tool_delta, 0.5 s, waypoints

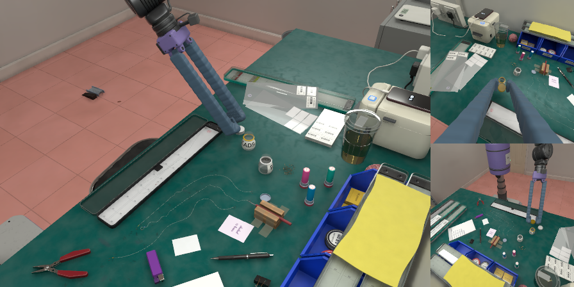R 31 677 879, 53 83 -17, -31 0 -95, 32. Camera 767, -2 65 76, 100 3 0

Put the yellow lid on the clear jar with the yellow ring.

R520499513499500499495
